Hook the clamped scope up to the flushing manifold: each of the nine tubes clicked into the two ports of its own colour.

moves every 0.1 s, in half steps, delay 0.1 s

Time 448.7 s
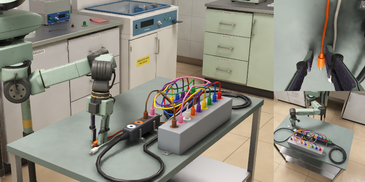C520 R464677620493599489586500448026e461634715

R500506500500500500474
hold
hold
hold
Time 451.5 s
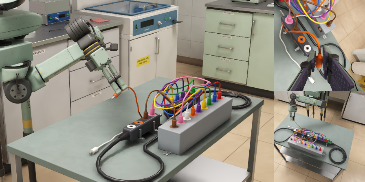C520 R484630622560577476523455414014e452615720

R530490514500518466500e512548535
R528492515500518468500e509546537
R526496517502520468500e498536547
R522500517502520468500
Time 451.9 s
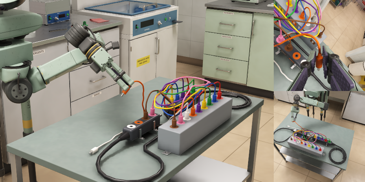C520 R490628625572561467500452412014e454623728

R520506518504520469500
R520510518504522469500
R518514516504522469500
R516518514506522469500
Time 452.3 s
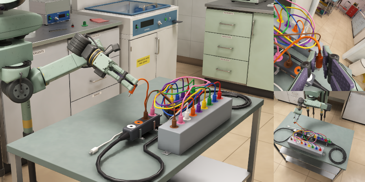C520 R495629629579544456475458413014e452631739

R512522513506522471500
R512528513506524471500
R509534511507524473500
R507540509509524473500
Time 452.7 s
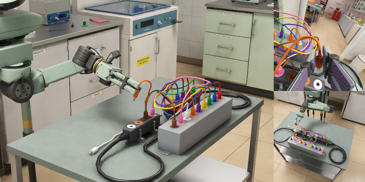C520 R497634631579531446455468417014e448643750

R507546507509524473500e471558544
R505552505507524473500e469560540
R502560504507526473500
R500562502507526475500
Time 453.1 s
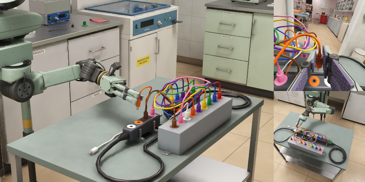C520 R498645633572517432434486426014e442655760

R500538500504516485500
hold
R500500500
hold
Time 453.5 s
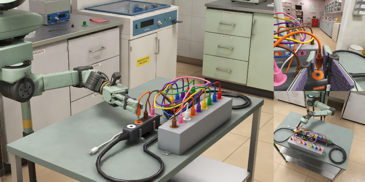C520 R498652633566512426426495433014e438665764

hold
hold
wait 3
R500510502502500500500
R500520502504502499500
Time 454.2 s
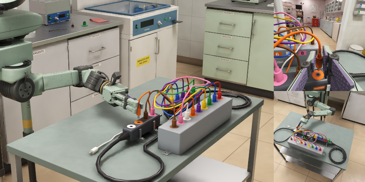C520 R499652633566513426426495433014e438665764

R500522500
R502518500
R500520498e498508500
R500522500502500502500e498506500
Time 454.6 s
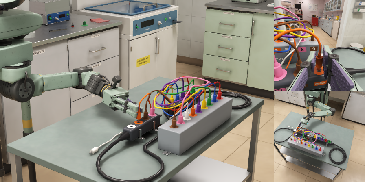C520 R499656633566513426425496433014e437667764

R502528500e500504498
R504534498505500507500e502496500
R504536498507500509500
R504542498509500509500
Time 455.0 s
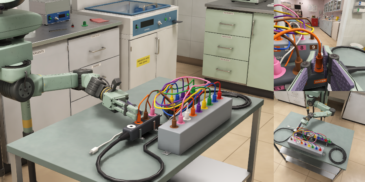C520 R499658633565513425425496434014e437669764

R504542498
hold
hold
R502514500503500506500
R500496502500500502500
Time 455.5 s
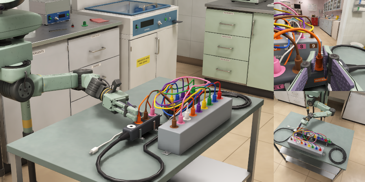C520 R499659633565513425425497434014e437669764

R500492502500500500500
R500492502500500500512
hold
hold
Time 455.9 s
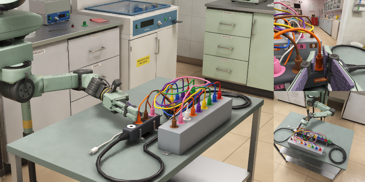C520 R499659633565514425425497434016e437669764

hold
R498500498
hold
hold
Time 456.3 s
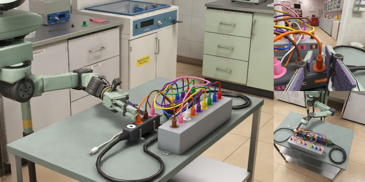C520 R499658633565514425425497434026e437669765

hold
R490500513e486494514
R477492527500498502500e473488528
R465466543497488510500e473468526
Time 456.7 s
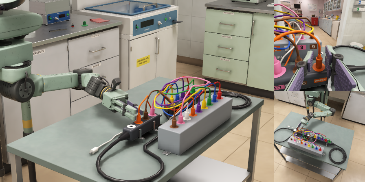C520 R498658634565514425425497434026e436668766

R460442549495478521500e477444527
R462436547493474527500
R467442540493474527500
R476450531493474527500e499426496
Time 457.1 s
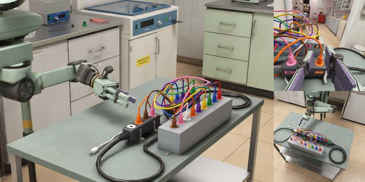C520 R490648644572520434435485425026e431658771

R483456524492474529500e505426489
R490464515492476529500
R493468511492476529500
R498472502492476529500
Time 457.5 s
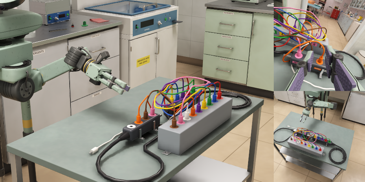C520 R486638649578532446455470416026e432644769

R501476496492476531500
R503482490492478531500
R502486486492480531500
R503488479492480531500
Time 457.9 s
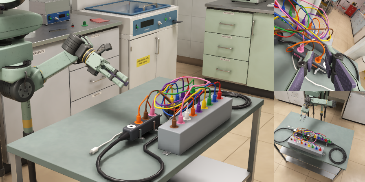C520 R486633649577547457478457413026e436632761

R502488471492480531500
R498492466494480531500
R495494462494480533500e534474437
R491496459494482533500e543492428
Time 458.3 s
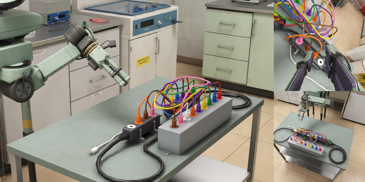C520 R486631643570563465502449414026e442623750

R488498455494484533500e537490429
R484496452494482533500
R479498448494482533500
R475500445496482533500
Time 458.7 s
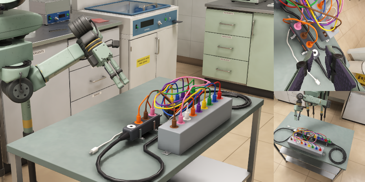C520 R483630634556577471527450418026e449619734

R473502443498482534500
R466504442498482534500
R464510442500482532500
R462514440500482532500
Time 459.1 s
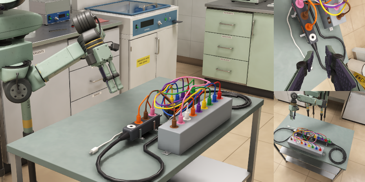C520 R477630622539589476549458424026e452614719

R460520442502480532500
R461528446502478532500
R466534452504478530500e510516438
R468546458504478532500
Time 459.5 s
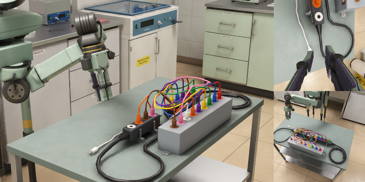C520 R469635610520596482569473432026e453613703

R474558467506478530500
R481570476506476530500
R488574483505478526500e514530486
R493550493504486516500e507514495
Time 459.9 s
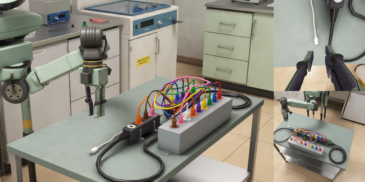C520 R463646602501599488583493445026e456619694

R498516498
hold
R502500502500500500500
hold
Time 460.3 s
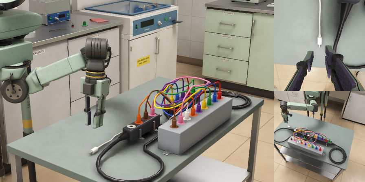C520 R462653601494599490587500450026e457621693

R500500500
R505522507
R513562521
R515590522498502502500
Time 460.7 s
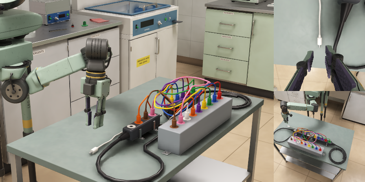C520 R463654602494599490587500450026e457621694

R510590513
R502572504500500500500
R498552500
R500536500
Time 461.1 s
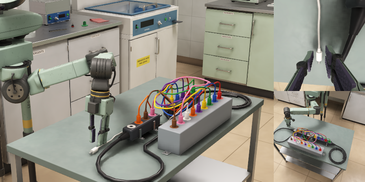C520 R465672605493599489586500450026e461630700

R500520500
R500510500
hold
hold
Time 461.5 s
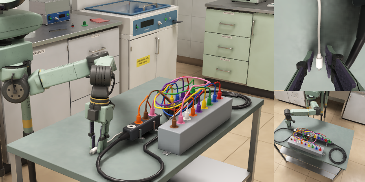C520 R465677605494599489587500450026e461632700

R500504500500500502474
hold
hold
hold
hold
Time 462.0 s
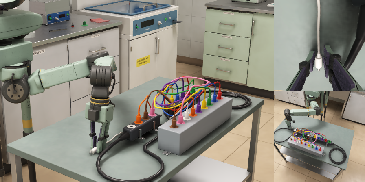C520 R465677605494599489586500450016e462632700

hold
hold
hold
hold
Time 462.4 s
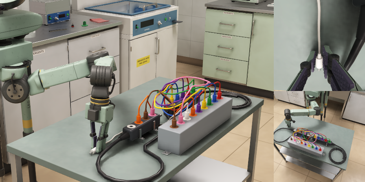C520 R465677605494599489586500450015e462632700

hold
R498482500
R498458500500502498500
R502436500500510488500
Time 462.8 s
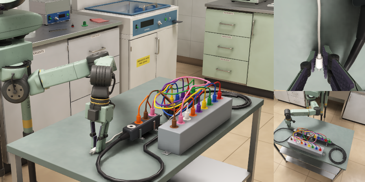C520 R465676605493599489586500450014e461632700

R504428501501520480500
R504426501501526474500e483458496
R506432503501526474500e484464500
R509438505500524472500e485464506
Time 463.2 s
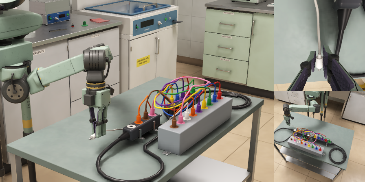C520 R465664605503599490581492441014e458623699

R511440507498524472500
R513444506498524472500
R515448508500524472500e492488513
R515452508500524472500e502504512
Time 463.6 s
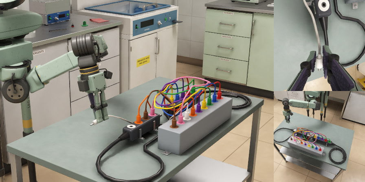C520 R468649607523596486563475427014e455616701

R517458510498524472500e501502520
R522460511498524470500
R522464513498522470500
R522466515498522470500e500508530
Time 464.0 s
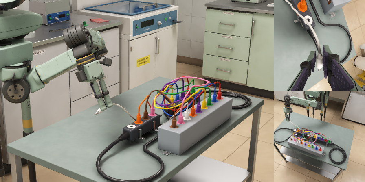C520 R472639609540590480542463417014e455615706

R522468515498520470500e509524527
R526472517500520470500e506522531
R526476517500520470500
R525478519500520470500
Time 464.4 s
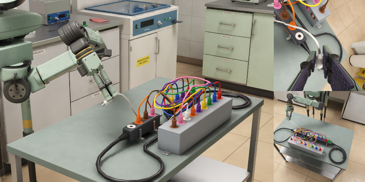C520 R477632612555579472519455413014e455618712

R527480519500520470500
R527484519500520470500
R527490519500520470500
R524494517502520469500
